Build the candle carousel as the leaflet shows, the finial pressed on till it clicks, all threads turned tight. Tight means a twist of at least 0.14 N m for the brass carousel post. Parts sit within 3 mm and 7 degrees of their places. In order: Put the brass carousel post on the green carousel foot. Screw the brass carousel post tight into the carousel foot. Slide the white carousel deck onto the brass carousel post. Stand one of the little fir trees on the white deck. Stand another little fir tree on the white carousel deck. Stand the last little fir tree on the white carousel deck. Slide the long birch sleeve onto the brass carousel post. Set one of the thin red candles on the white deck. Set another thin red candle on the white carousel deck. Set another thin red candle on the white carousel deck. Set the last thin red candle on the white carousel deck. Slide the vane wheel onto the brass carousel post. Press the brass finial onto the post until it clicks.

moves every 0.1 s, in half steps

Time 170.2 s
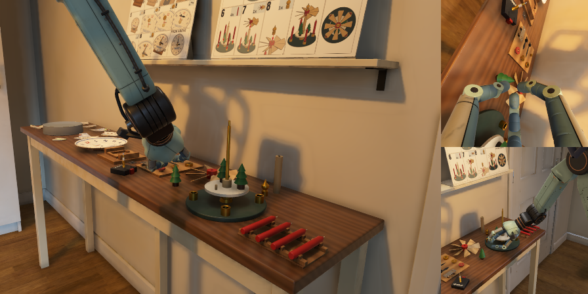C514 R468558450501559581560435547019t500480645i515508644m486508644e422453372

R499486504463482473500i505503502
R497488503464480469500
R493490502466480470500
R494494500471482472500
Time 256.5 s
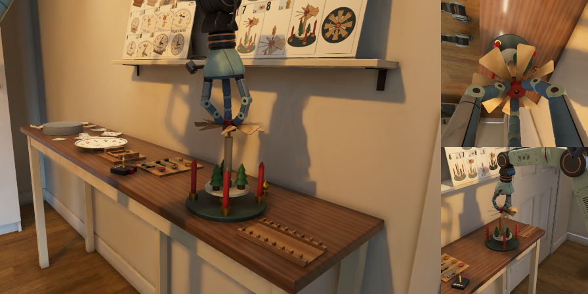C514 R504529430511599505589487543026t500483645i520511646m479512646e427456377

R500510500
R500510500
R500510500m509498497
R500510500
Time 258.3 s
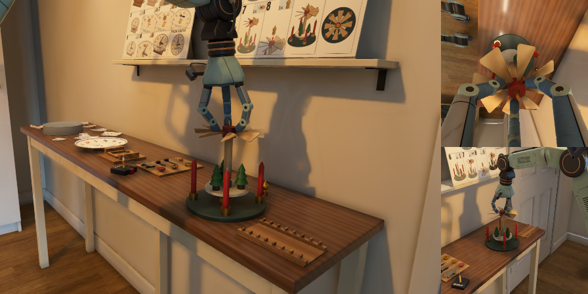C514 R504533430512599505589487543042t500473646i526515646m473515646e428457377

Rt500498500i503502501
R500498500
Ri499500501m502499500
R500498500t500502499i497498499m504498499
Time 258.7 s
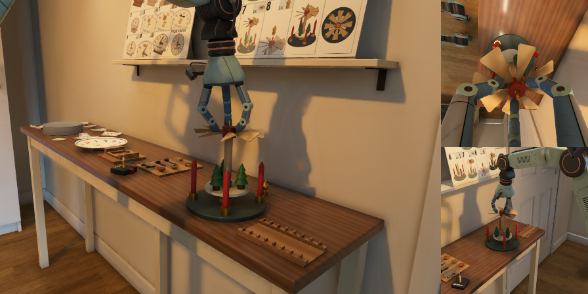C514 R504532430511599505589487543044t500472646i527516647m474515646e428456377

R500496500t500506498i492495497m508495497
Rt500499500i499500500m499500500
Rt500501500i497498500m502499500
Rt500497502i502501502m497502502
Rm499501501
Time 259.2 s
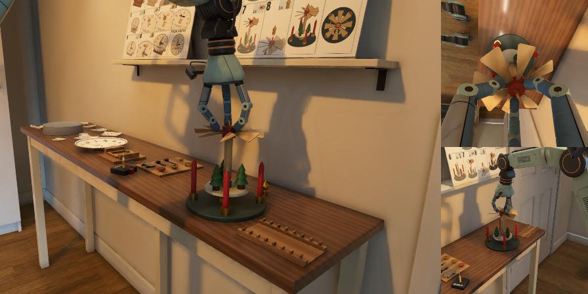C514 R504532430512599505589487543037t500473646i523513646m477513646e428456377

R501492498t500503501i497498501m503498501
R501476498t500503499i496498499m504498499
R505464497504496501500t500504500i496498500m503498500
R516462497508490502500t500504499i496498498m503498499
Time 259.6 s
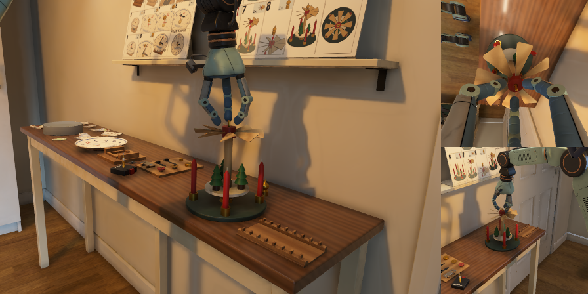C514 R504527430511599506589487544032t500476646i521512646m479512646e427456377

R535470495514480502500t500499500i499500500m499500500
R556486491520470502500t500499500m500500501
R571500483526462504500t500500501m500500501
R581508476530458505500t500501500
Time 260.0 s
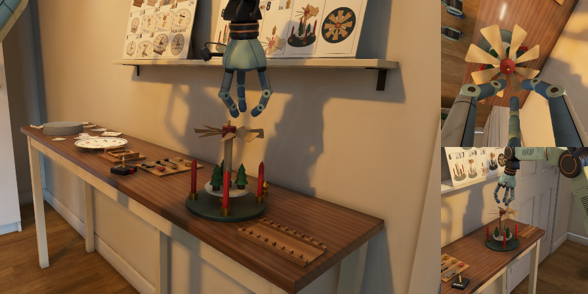C514 R515523428505597522578482560031t500476647i519512646m480512647e435459376

R582516474532458504500
R573520475535460501500
R557526487538464500500
R539534504539466498500
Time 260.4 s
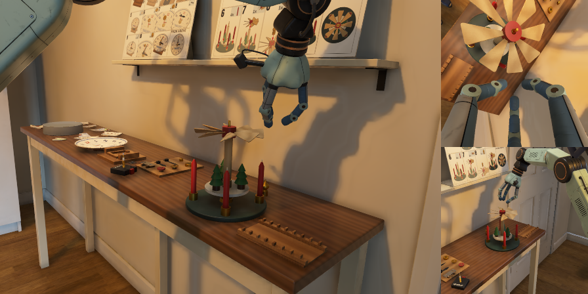C514 R530527424492588546558466574030t500477646i519512646m480511647e452470372

R531548523540468494500
R532564536544470489500
R535574541539468483500
R534578538531464476500
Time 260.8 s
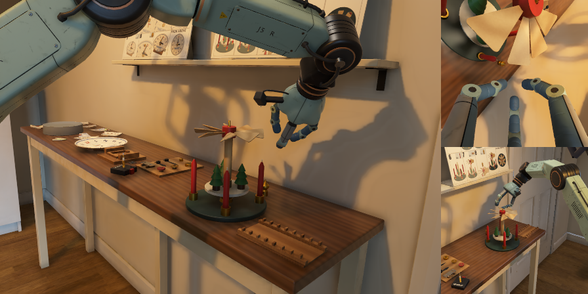C514 R537540432484572568536441572030t500477646i519512646m480511647e464482371

R525576540524462472500
R511570537516458471500
R497560535509456471500
R487552534504456474500
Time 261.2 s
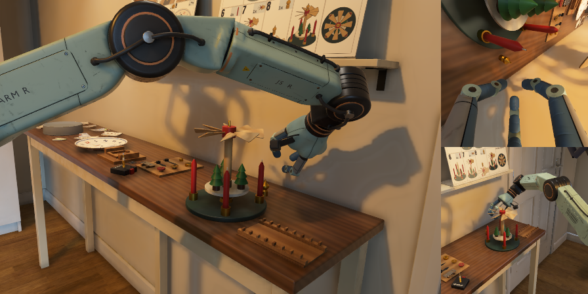C514 R540555440476567570499428569030t500477646i519512646m480511647e473498375

R481542527500460479500
R481532521499468483500
R482520515497476489500
R486514512497482491500
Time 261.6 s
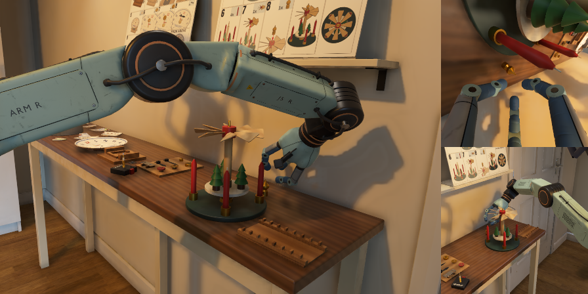C514 R536562445467571562473430566030t500477646i519512646m480511647e475505379

R487510508496484492500
R485510508494484494500
R487508508494486494500
R490508505496486494500
